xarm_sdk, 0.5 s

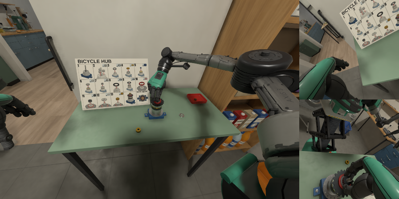R 511 -270 130, 0 -1 -100, -56 83 -1, 17, tips 14 30 125, 24 62 126, 6 62 125, -10 40 59, -21 40 54. L 451 212 194, 0 0 -100, -100 0 0, 96, tips 15 12 123, 21 -106 124, 4 -106 125, -13 -107 122, -28 -104 102. Base. Camera 144 -38 448, 71 -36 -61, -41 -91 6
right.set_servo_cartesian([511.3, -269.7, 130.5, -179.6, -0.3, -145.9])
right.set_gripper_position(152)
right.move_thumb(13.6, 29.9, 124.5)
right.move_index(24.4, 62.1, 125.7)
right.move_middle(5.9, 62.1, 124.5)
right.move_ring(-9.8, 40.2, 59.4)
right.move_little(-21.2, 39.9, 53.9)
left.set_servo_cartesian([451.1, 212.3, 194.5, 179.9, 0.2, -90.0])
left.set_gripper_position(850)
left.move_thumb(15.1, 12.0, 123.1)
left.move_index(21.1, -105.7, 124.2)
left.move_middle(4.0, -106.2, 125.3)
left.move_ring(-12.5, -106.9, 121.5)
left.move_little(-28.1, -104.4, 102.2)
base.move(0.0, 0.0, 0.0)

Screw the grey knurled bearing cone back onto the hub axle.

right.set_servo_cartesian([509.7, -269.1, 131.1, -179.8, 0.3, -210.8])
right.set_gripper_position(14)
right.move_thumb(18.5, 52.7, 116.6)
right.move_index(22.4, 50.2, 121.8)
right.move_middle(5.3, 53.4, 120.8)
right.move_ring(-9.8, 41.2, 57.4)
right.move_little(-21.2, 40.9, 51.9)
left.set_servo_cartesian([450.8, 212.6, 194.5, 180.0, 0.3, -90.0])
